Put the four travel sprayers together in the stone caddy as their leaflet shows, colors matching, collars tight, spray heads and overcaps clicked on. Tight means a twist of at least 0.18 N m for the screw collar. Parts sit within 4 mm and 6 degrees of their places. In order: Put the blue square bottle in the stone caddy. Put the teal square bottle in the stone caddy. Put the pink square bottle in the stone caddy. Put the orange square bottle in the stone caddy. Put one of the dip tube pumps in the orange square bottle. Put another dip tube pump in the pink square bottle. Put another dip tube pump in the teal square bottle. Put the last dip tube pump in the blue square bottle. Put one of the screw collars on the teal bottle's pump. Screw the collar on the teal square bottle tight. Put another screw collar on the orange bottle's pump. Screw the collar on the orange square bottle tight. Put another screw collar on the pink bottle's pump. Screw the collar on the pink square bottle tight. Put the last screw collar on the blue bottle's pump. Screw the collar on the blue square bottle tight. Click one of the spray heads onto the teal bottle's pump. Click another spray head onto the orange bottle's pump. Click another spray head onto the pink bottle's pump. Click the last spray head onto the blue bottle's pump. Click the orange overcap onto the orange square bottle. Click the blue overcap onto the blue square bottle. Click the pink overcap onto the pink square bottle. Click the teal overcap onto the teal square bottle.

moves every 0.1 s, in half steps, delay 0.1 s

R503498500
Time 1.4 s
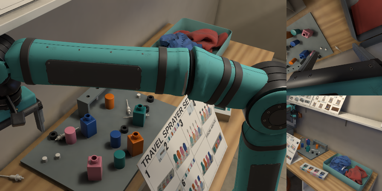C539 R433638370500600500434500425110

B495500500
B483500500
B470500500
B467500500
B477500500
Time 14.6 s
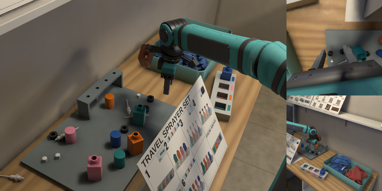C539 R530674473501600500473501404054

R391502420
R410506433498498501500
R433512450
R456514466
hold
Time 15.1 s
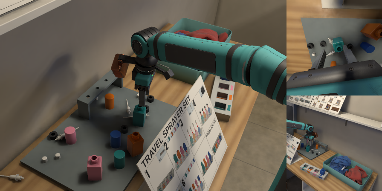C539 R508675457501600501475501403054

R492502492
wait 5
R502498500
hold
hold
R504504499500496500500
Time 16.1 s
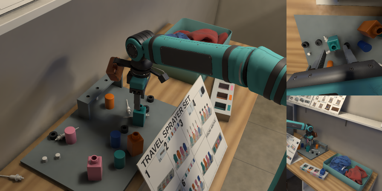C539 R505677455500600500475500403054

R506512499500494500500
R506526499
R504536499
R502542500500498500500
R502540500
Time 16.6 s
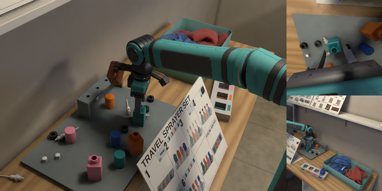C539 R506682455500600500477500403054

R502534498
R502526498
R500516498
R502510500500500502483
hold
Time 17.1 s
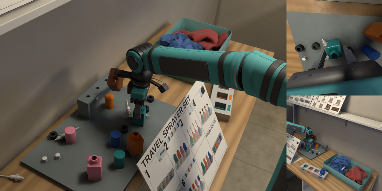C539 R506688455500600500478500402054

hold
hold
R503500497
R522494487500500500494
R542482476
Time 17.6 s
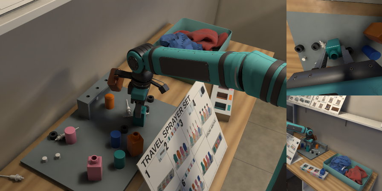C539 R506688455500600500478500402042

R549446473
R542404476500502500500
R525370484
R515354493
R519352502500502498500
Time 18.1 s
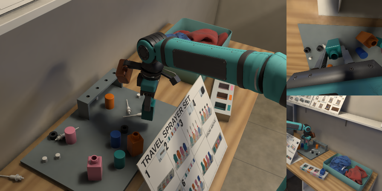C539 R514673451499600500477500403041

R535362510500504498500
R573396524
R610432537500504500500
R635466547500504500500
R645484552502504500500
